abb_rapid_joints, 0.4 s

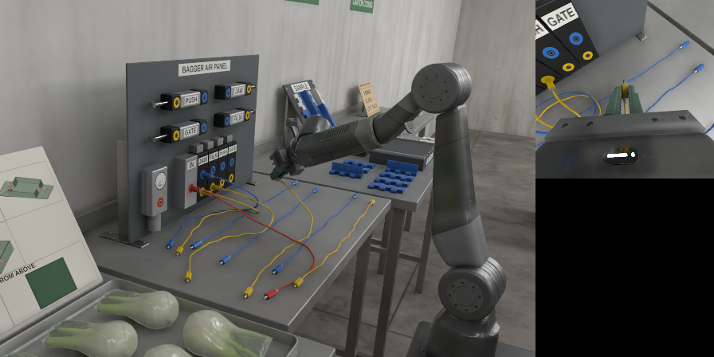R joints 10 25 90 -36 27 48, 635 -216 108, 60 -37 -70, -53 -85 0, 12. Torso joints 295. Base. Camera 52 1123 538, 40 -87 -29, -90 -43 6
MoveAbsJ [10.1,24.6,90.2,-35.8,26.5,48.5], vmax, fine, tool0;
g_MoveTo 12.0;
Set_torso [294.9];
Set_base [0.0,0.0,0.0];

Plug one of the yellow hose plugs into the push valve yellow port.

MoveAbsJ [7.8,27.7,82.7,-12.2,25.1,16.2], vmax, fine, tool0;
g_MoveTo 0.1;
Set_base [0.2,0.0,0.0];
